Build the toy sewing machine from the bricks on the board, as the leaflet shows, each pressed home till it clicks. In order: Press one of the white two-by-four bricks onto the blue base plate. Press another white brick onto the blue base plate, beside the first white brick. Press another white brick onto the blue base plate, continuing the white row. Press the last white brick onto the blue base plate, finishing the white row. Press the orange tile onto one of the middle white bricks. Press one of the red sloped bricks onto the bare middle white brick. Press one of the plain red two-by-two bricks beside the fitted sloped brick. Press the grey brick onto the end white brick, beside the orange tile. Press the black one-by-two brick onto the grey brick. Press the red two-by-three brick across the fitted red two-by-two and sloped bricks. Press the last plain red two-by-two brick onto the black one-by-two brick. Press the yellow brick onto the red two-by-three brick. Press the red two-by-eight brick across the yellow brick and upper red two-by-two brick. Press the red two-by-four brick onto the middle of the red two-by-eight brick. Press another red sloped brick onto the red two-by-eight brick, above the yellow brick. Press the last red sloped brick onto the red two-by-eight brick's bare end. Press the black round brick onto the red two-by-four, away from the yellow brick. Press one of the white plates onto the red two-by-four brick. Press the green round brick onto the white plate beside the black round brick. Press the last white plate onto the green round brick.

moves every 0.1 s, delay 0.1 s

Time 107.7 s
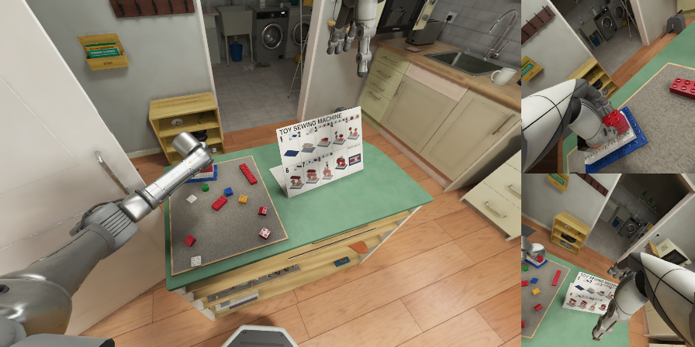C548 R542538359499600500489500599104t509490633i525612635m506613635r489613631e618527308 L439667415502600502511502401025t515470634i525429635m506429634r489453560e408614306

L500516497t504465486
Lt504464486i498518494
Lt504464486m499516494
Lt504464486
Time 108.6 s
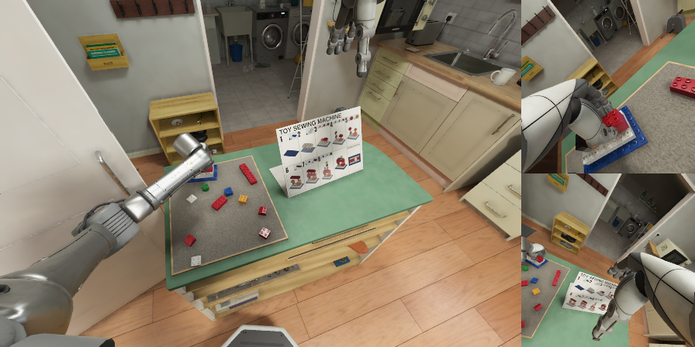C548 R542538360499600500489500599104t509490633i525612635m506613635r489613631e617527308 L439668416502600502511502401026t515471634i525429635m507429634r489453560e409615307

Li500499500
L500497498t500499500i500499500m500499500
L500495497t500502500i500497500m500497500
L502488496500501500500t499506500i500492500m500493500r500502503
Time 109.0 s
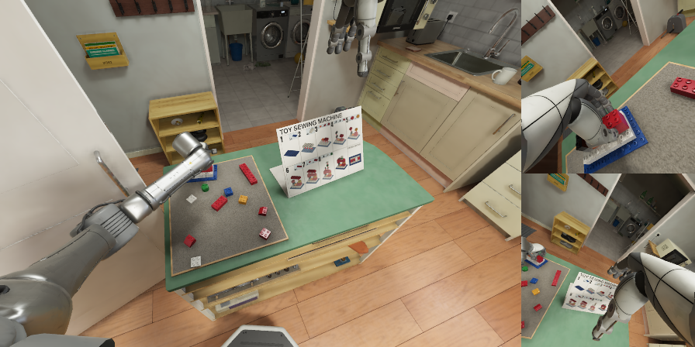C548 R542538359499600500489500599104t509490633i525612635m506613635r489613631e618527306 L439667414502600502511502401030t515473634i526427635m507427634r489453560e408615305

L506482492500502500500t498510499i500490500m500489500r500503507e493495501
L517479479500505500500t499508500i500491500m500490501r500503507e489499495
L529481465500508500500m499495501r500502507e488506488
L537487454499511500500
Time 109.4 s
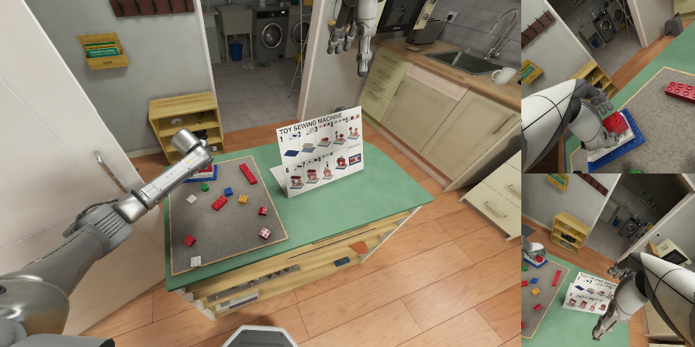C548 R542538359499600500489500599104t509490633i525612635m506613635r489613631e618527307 L441662412502600502509502400046t514480634i526419635m507418634r489456565e405614303

L541494450499513500500r500500503
L543499448499513501500
L544503448499513501500r500500501
L544505449499513500500r500500501
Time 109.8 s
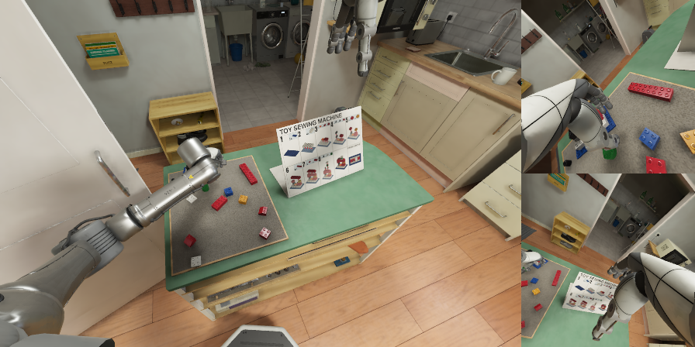C548 R542538359499600500489500599104t509490633i525612635m506613635r489613631e618527307 L458658392501600502491502400052t513483634i526415635m506415635r489457570e401620296

L544506449499513500500e504512486
L543507448499513500500
L543508448498513500500
L543509448498513500500
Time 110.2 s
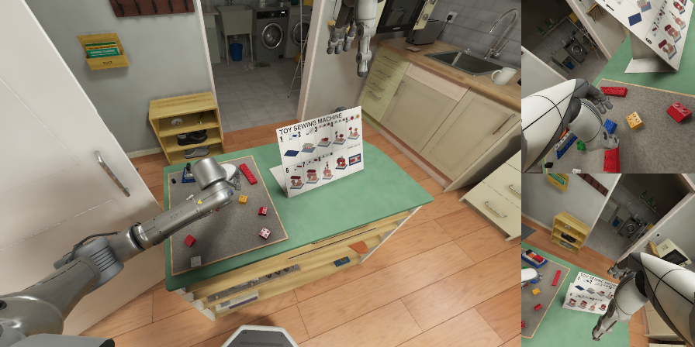C548 R542538359499600500489500599104t509490633i525612635m506613635r489613631e618527307 L476660371500600502474502404052t513483634i526415635m506416635r489457571e402626288

L543510449499513500500
L541512451499512500500
L539513454499511500500e514511491
L533514460499510500500
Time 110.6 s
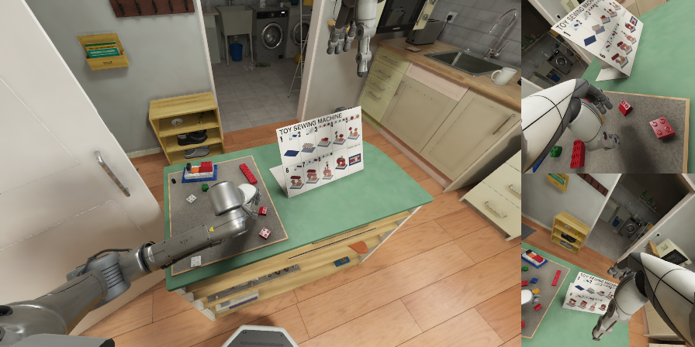C548 R542538359499600500489500599104t509490633i525612635m506613635r489613631e618527307 L493664350500600501457501410052t513483634i526415635m506416635r489457571e407632282

L525513469500508500500
L517512479500505500500
L509511487500503500500
L504507494
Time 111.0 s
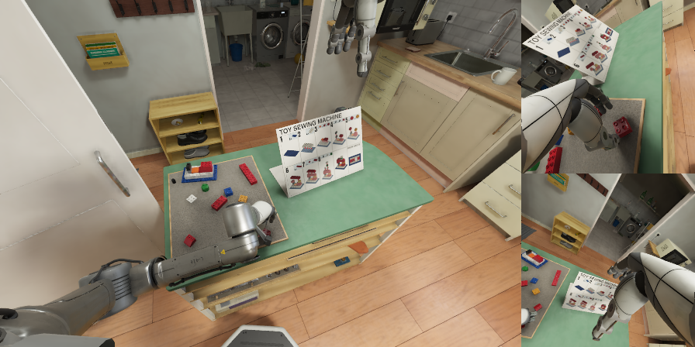C548 R542538359499600500489500599104t509490633i525612635m506613635r489613631e617527307 L503669337500600501447500415052t513483634i526415635m506416635r489457571e412636279

hold
hold
L499499499
hold
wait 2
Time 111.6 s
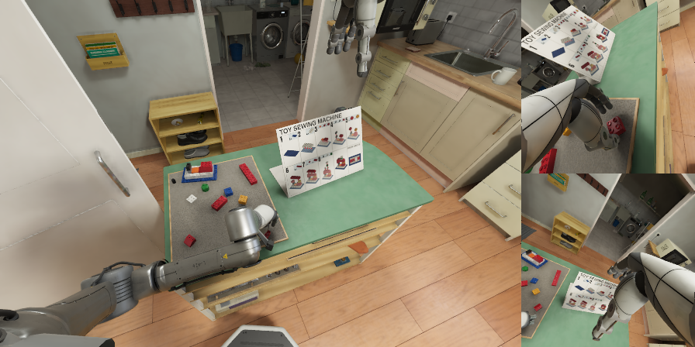C548 R542538359499600500489500599104t509490633i525612635m506613635r489613631e617527307 L505672335500600501446500416052t513483634i526415635m506416635r489457571e412637278

L499508499499501499500t501496500i500503500m500504500
L499516499t501493500i500507500m500507500
L499515499t502490500i500510500m500510500
L499508499t502489500i500511500m500511500
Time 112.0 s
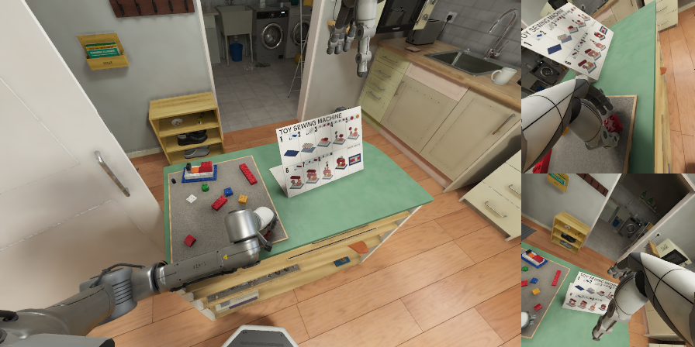C548 R542538359499600500489500599104t509490633i525612635m506613635r489613631e617527307 L505676335500600500445500416042t514479634i526420635m506421635r489457571e412637277

L499503499t502490500i500511500m500511500
Lt501491500i500510500m500505500
Lt500496498i499502499m500503498
Lt502481494i498507497m500509495r500500497
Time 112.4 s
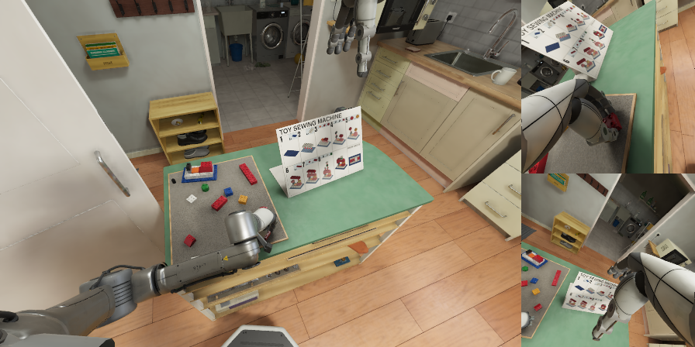C548 R542538359499600500489500599104t509490633i525612635m506613635r489613631e617527307 L505677335500600500445500416028t515473635i526429636m507428636r489457571e412637276

Lt503467487i497514494m500516492
L499498499t504464486i498517495m499517493r500500497
L494493503500499500500t504464486i498518494m499518493r500500497
L488488509500497500500t504465486r500500497
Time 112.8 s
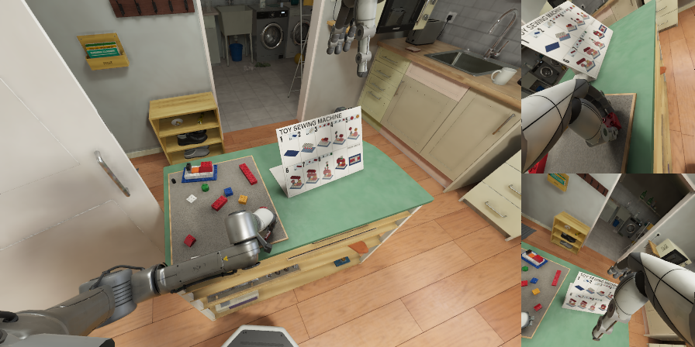C548 R542538359499600500489500599104t509490633i525612635m506613635r489613631e617527307 L505678335500600500445500416025t515471633i525429635m507429635r489457568e412637276

L476485520500495500500t504465486r500500497
L465484529500492500500t504465486r500499497
L457484536500490500500t503465486r500499497e478485512
L453485539501490500500t503465486r500499497e477483513
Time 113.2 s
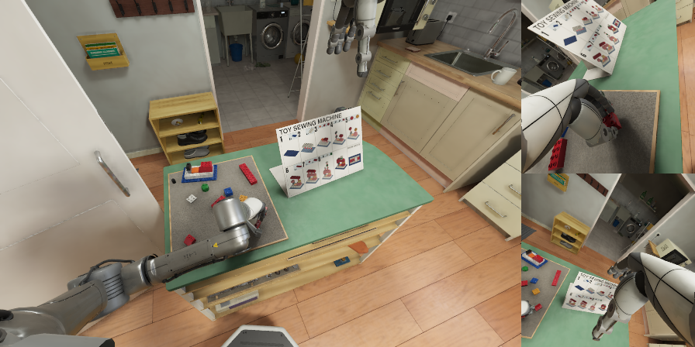C548 R542538359499600500489500599104t509490633i525612635m506613635r489613631e617527307 L494672345501600499453500412025t515470634i525429635m507429635r489456564e407634278

L452486541501490500500t503465486r500499497
L452488540500489500500t503465486
L452489540500489501500t503465486r500499499
L452489540501489501500t503465486r500498499
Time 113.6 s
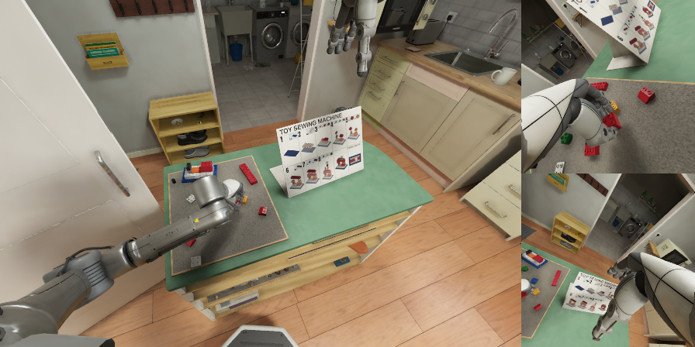C548 R542538359499600500489500599104t509490633i525612635m506613635r489613631e618527307 L475666362501600499467500406025t515470634i525429635m507429635r489455561e398628282

L452489541501489501500t503465486
L452490541501489500500t503465486e489483514
L452490541501489500500t503465486e491482515
L452491540501489500500t503465486e494484515
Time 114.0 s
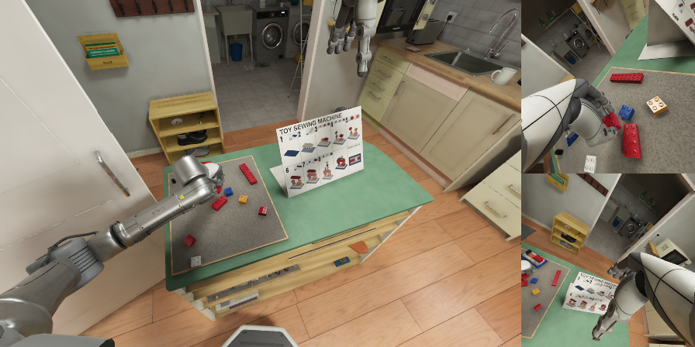C548 R542538359499600500489500599104t509490633i525612635m506613635r489613631e618527307 L455663380500600500482500402025t515470634i525429635m507429635r489453560e393621287

L453491540501489500500t503465486e497485517
L453492539501489501500t503465486
L454492539501489501500t503465486
L457493536501490501500t503465486
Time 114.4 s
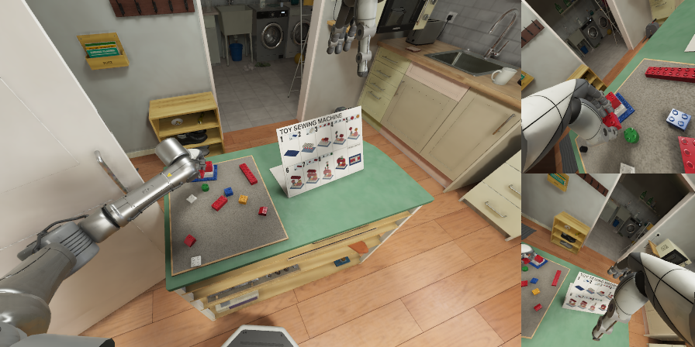C548 R542538359499600500489500599104t509490633i525612635m506613635r489613631e618527307 L435659397500600500497500400025t515470634i525429635m507429635r489453560e390614293

L463495531501492501500t503465486
L470497525501493501500t503465486
L480500516501495500500t503465486
L488503509t503465486
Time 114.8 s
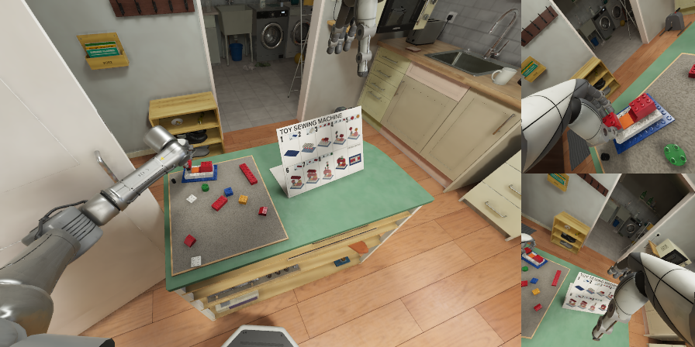C548 R542538359499600500489500599104t509490633i525612635m506613635r489613631e618527307 L420658410500600500509500400025t515470634i525429635m507429635r489453560e392609300

L495503503500499501500t503465486
Lt503465486
Lt503465486
Lt503465486
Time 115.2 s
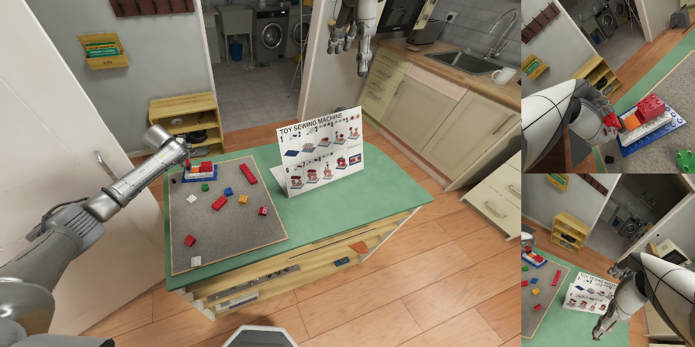C548 R542538359499600500489500599104t509490633i525612635m506613635r489613631e618527307 L418659412500600500510500401025t515470634i525429635m507429635r489453560e393608301

Lt503465486
Lt503465486
Lt503465486
Lt503465486
Lt503465486
Lt503465486
Lt503465486
L500501500501500500500t503465486
L500502500t503465486
L500503500t503465486
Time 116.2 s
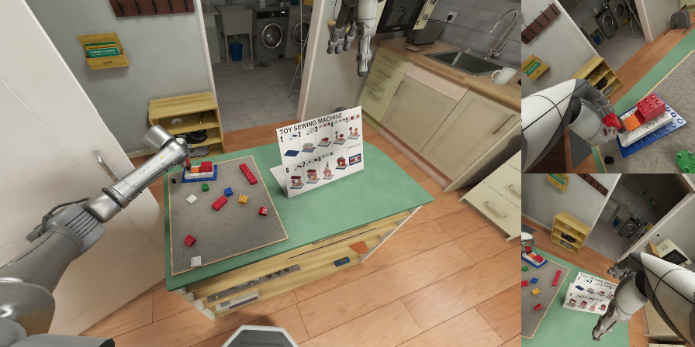C548 R542538359499600500489500599104t509490633i525612635m506613635r489613631e618527307 L418660412500600501510501401025t515470634i525429635m507429635r489453560e393609301

Lt503465486
L500500499t503465486
L499500499t503465486
Lt502465486
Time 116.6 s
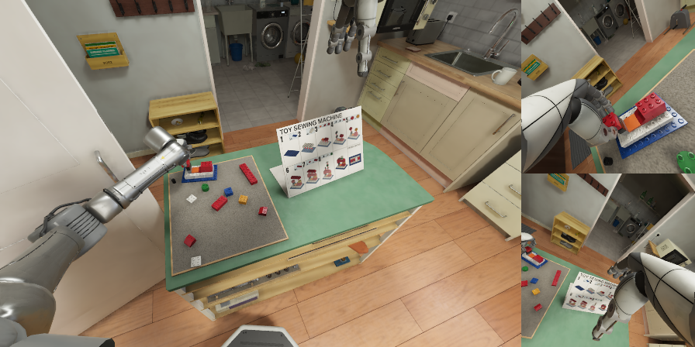C548 R542538359499600500489500599104t509490633i525612635m506613635r489613631e618527307 L418661412500600501510501401025t515470634i525429635m507429635r489453560e394609301

L500499500t502465486
L500499500t502465486
L499500499t502465486
L500503498t502465486
